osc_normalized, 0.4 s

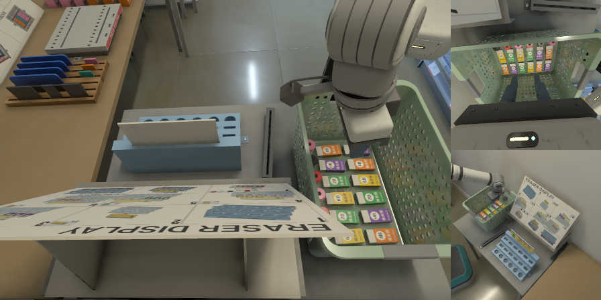R 651 -61 1042, -9 24 -97, -94 -33 1, 34. Camera 932 -164 1427, -45 -22 -86, -32 94 -7

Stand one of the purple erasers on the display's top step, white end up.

[0.053, 0.251, -0.348, 0.009, 0.006, 0.019, 0.38]
